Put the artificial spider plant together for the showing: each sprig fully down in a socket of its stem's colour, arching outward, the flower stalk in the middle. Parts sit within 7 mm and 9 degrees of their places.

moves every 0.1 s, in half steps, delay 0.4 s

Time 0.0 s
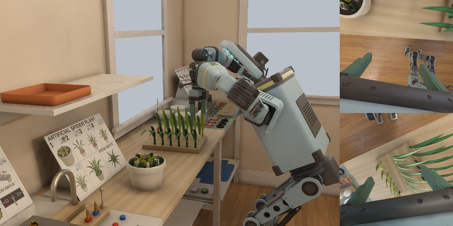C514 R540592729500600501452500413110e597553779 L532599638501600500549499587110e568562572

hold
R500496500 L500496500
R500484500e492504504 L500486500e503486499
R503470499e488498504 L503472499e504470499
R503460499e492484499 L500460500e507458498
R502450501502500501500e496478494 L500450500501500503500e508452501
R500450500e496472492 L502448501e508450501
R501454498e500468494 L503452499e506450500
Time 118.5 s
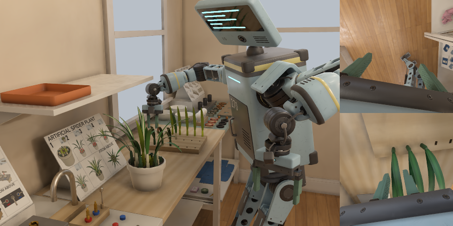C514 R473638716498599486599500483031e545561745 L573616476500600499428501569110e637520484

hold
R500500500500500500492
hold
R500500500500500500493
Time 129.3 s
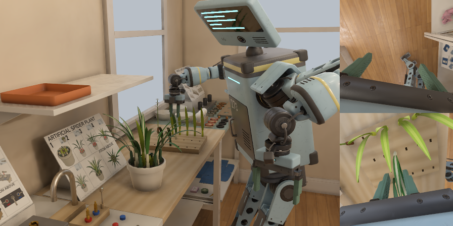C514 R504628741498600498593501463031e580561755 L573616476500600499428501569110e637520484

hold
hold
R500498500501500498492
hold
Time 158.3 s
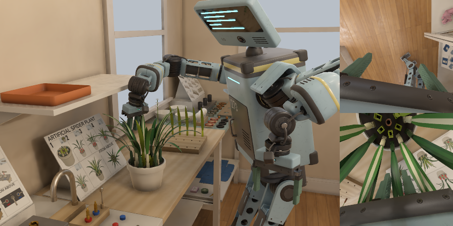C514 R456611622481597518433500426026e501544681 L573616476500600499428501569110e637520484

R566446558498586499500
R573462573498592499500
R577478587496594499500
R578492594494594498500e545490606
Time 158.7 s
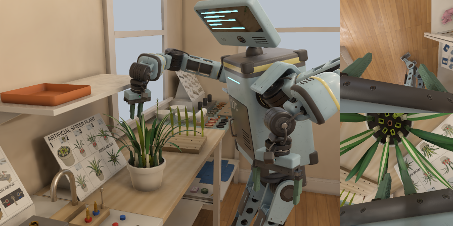C514 R460597624485597521420501440026e503536683 L573616476500600499428500569110e637520484

R579502599494594500500
R576506600495594502500
R575512599495592502500
R572516601494592504500
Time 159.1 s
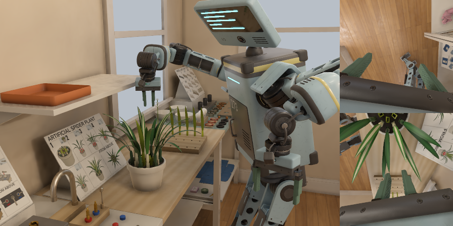C514 R477586641502597523401499510026e508531698 L573616476500600500428500569110e637520484

R569518602494592506505
R564518598495588507500
R563520597499586508500
R562522599502584507500
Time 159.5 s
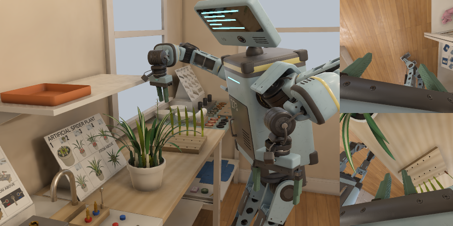C514 R493587663513598513431500573026e523533724 L573616476500600500428500569110e637520484

R562526604502586507500
R562526605502588507500
R563528608504588506500e637594516
R561528607505588504500e628584500
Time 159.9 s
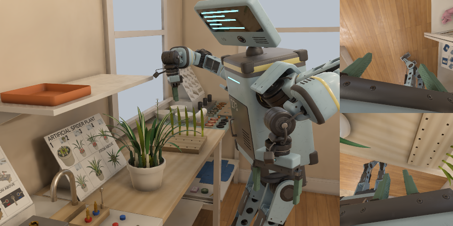C514 R508591684510599500493500600031e548545746 L573616476500600500428500569110e637520484

R561530607504588501500e630552488
R563530608504590499500e637512481
R563532608505588498500e624482475
R557526601504582499500e610456472
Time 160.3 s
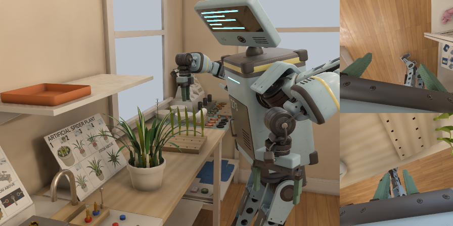C514 R521596708503600497556501583031e578564754 L573616476500600499428500569110e637520484

R549526588503570499500e586444474
R540524572503556499500e559462477
R528522551502540501500
R516518531502526501500
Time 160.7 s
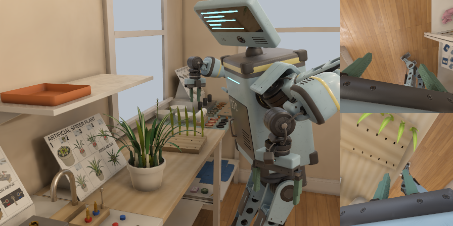C514 R535602731500600498596500529031e606569750 L573616476500600499428500569110e637520484

R509510516500514500500
hold
R500500500
hold
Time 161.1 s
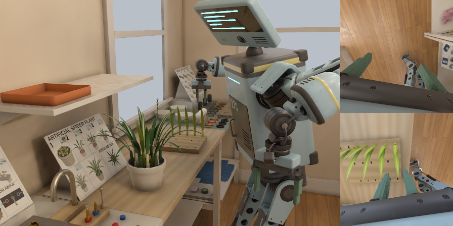C514 R543607746500600499599500488031e621562745 L573616476500600499428501569110e637520484

hold
R497516501503500499500
R497532501
R498548499e500508500
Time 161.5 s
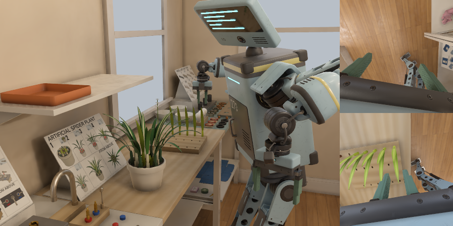C514 R545609749499600498598500480031e622561745 L573616476500600499428501569110e637520484

R500558500e500510500
R500560500e497506501
R500556500e497506501
R500544500
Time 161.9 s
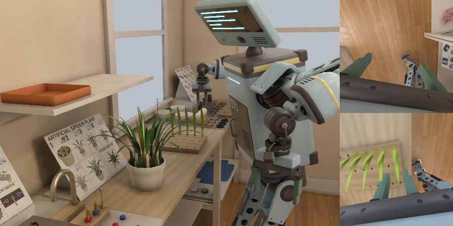C514 R544614749500600500598500480031e621561745 L573616476500600499428501569110e637520484

R500530500
R500516500
R500508500
R500504500
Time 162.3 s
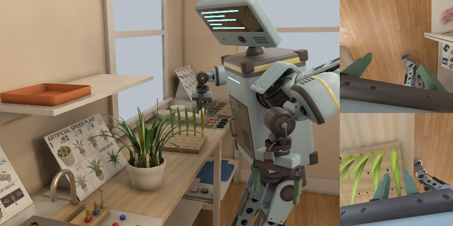C514 R544625749500600499598500480031e621563745 L573616476500600499428501569110e637520484

hold
hold
R500500500500500500492
hold
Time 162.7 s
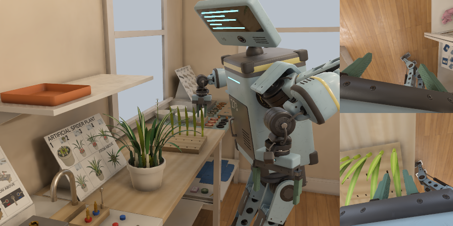C514 R544630749500600499598500480031e621563745 L573616476500600499428501569110e637520484

R500500500500500500492
hold
R500500500500500500492
hold
R500498500
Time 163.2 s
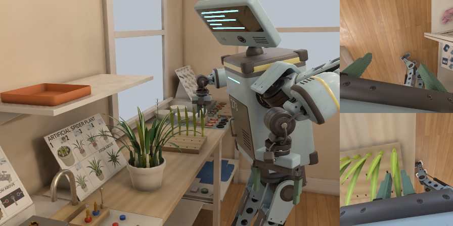C514 R544630749500600499598500480023e621563745 L573616476500600499428501569110e637520484

R500492500
R500484500500500500493
R502474501
R502468501e503500497
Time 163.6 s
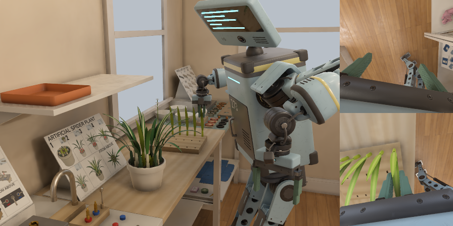C514 R544630749500600499598500480015e621563745 L573616476500600499428501569110e637520484

R500470500e503502499
R499476497
hold
R500498500
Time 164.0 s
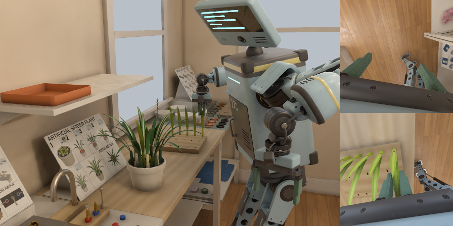C514 R544626749500600499598500480015e621562745 L573616476500600499428501569110e637520484

hold
hold
R500490494
R499480485
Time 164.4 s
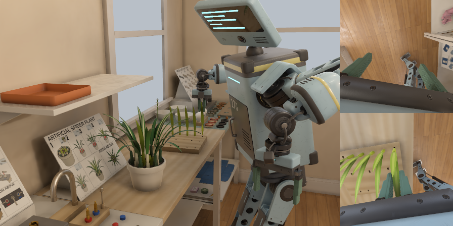C514 R544621749500600500598500480015e621562745 L573616476500600499428500569110e637520484

R496470471500498500500
R488458457500494500500e487500506
R476446436500490500500e469500514
R466436417500488500500e451496523
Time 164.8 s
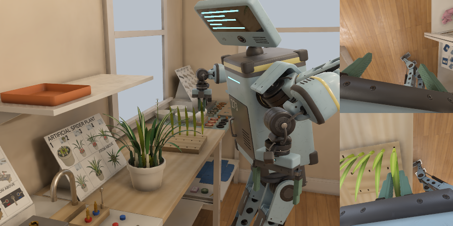C514 R544620748500600499598500480015e622562745 L573616476500600499428501569110e637520484

R459432407499486497500e427494531
R454434403499484497500e405490534
R452436404498482499500e387488529
R450438403498480499500e374488525
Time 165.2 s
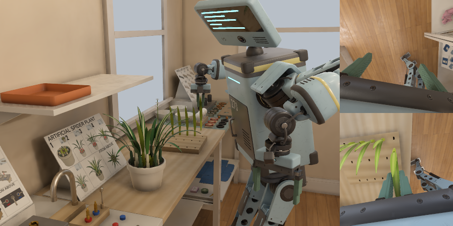C514 R542611738500600500599500484015e618562746 L573616476500600499428501569110e637520484

R450440403498480499500
R451442401500480500500
R450444399500480500500
R450446397498480499500
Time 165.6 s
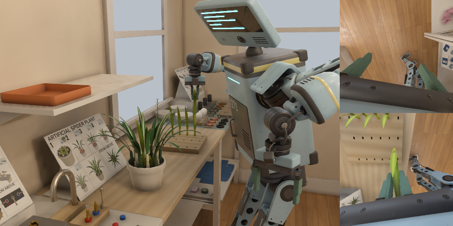C514 R532597717500600500600500496015e598560753 L573616476500600499428501569110e637520484

R452450393498478499500
R452452393499478502500
R452454391497478501500e385448429
R454458387498478499500e410424425
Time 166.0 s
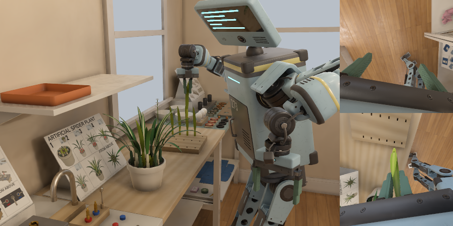C514 R520582693500600500599500513015e566555753 L573616476500600499428501569110e637520484

R453462389499478502500e426418418
R451464389499476502500e438424414
R449474388497476501500e439440404
R447480387497476501500e443458400
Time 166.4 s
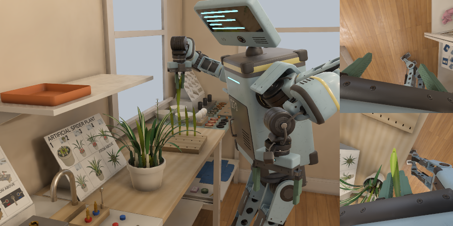C514 R509572669501600499596499529015e536546739 L573616476500600499428501569110e637520484

R447494394497476501500e446480402
R447504400497476501500e454492405
R449518405497478501500
R452534408499480502500
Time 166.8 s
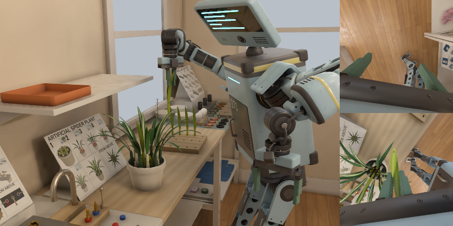C514 R499565644501600499589500546015e521529719 L573616476500600499428501569110e637520484

R459546413499480502500
R469558416497482501500
R480576420497486501500
R489588426499490502500
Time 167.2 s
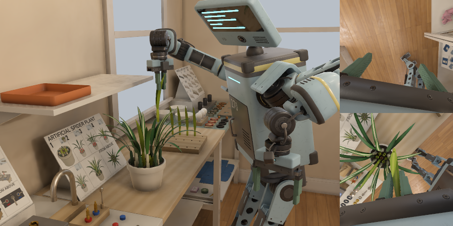C514 R488567621501600499580499561015e510527697 L573616476500600499428501569110e637520484

R496586441499492502500
R500576460
R500554477498498499500
R500534489
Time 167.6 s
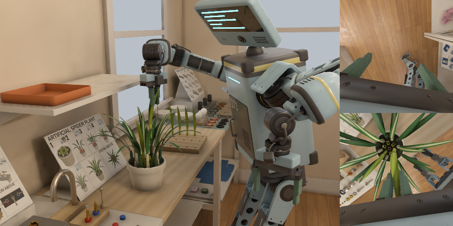C514 R483581603501600499571500570015e504532679 L573616476500600499428501569110e637520484

R501516496
hold
hold
hold
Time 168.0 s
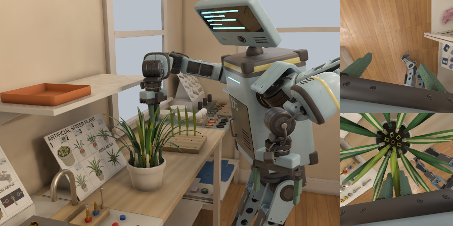C514 R483595594502600498569500572015e501540670 L573616476500600499428501569110e637520484

R497508501
R496516501
R498526499
R500534500
R500536500
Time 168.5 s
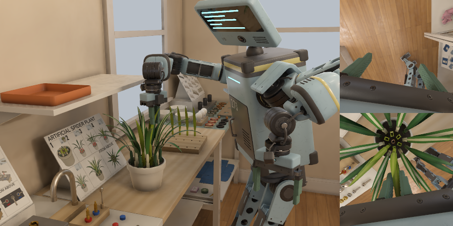C514 R483596594501600498569500572015e501541670 L573616476500600499428501569110e637520484

R500530500
R500518500
hold
hold
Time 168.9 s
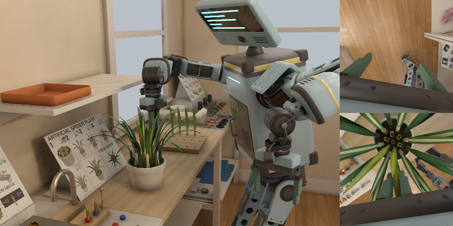C514 R483601594502600498569500572015e500544670 L573616476500600499428501569110e637520484

hold
R499504502502500501511
hold
hold
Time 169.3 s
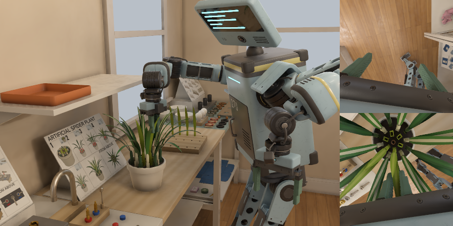C514 R483605594502600498569500572015e500546670 L573616476500600499428500569110e637520484

hold
R499492502
R497480503
R494460506
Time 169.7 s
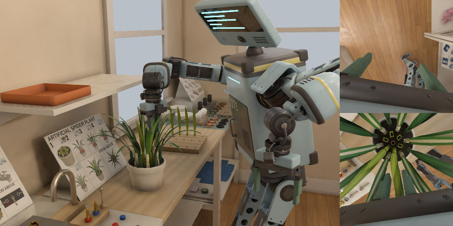C514 R483606594501600499569500572026e500546670 L573616476500600499428501569110e637520484

R490440509
R494436523498502499500
R502450548498506499500
R511466574500510500500
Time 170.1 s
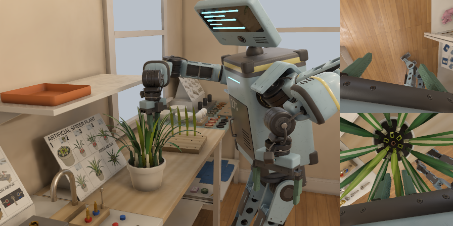C514 R482603595501600499569500572026e500545670 L573616476500600499428501569110e637520484

R521480599500516500500
R529492615500520500500
R531498620501520498500e534496617
R533502620501520498500e544500614
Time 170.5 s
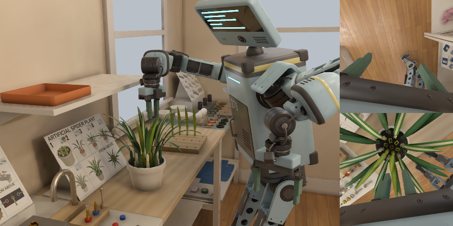C514 R482590602501600498571501570026e501539676 L573616476500600499428500569110e637520484

R535506619501522498500e555506613
R538506618501522498500e563514608
R539510616499522497500e573520605
R541512617499522497500
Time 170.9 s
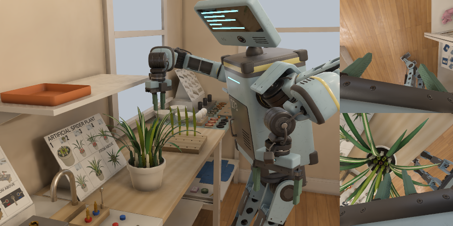C514 R488589627500600498581501559026e507538700 L573616476500600499428501569110e637520484

R541514617499520497500
R541516615499520497505
R543518616499522497500
R543518616501522498500
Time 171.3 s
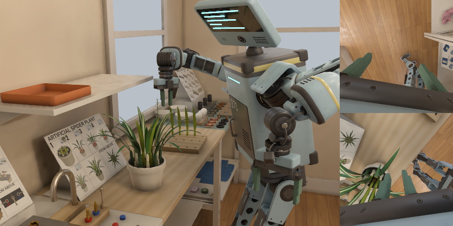C514 R496590653500600496590501544026e521540725 L573616476500600499428500569110e637520484

R544518614501522498500
R544518614499522497500
R544518614498522499500
R544520614498522499500
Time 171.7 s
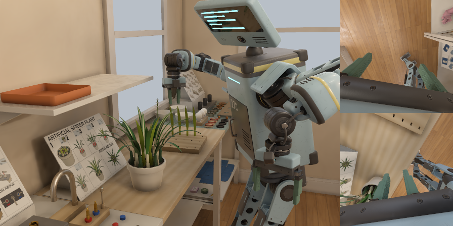C514 R505594679501600495596501529031e543549744 L573616476500600500428500569110e637520484

R545520612498520499500e609544505
R542522613500522500500e599542496
R543522611500522500500e595528490
R545524612501522498500e586508486
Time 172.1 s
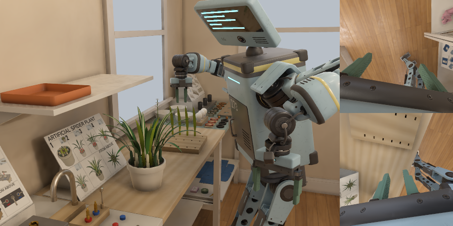C514 R513597701501600493599500514031e571558754 L573616476500600499428500569110e637520484

R541522609500520500500e576494485
R538522601502520501500e560484486
R531524584503516499500
R521520561502512501500
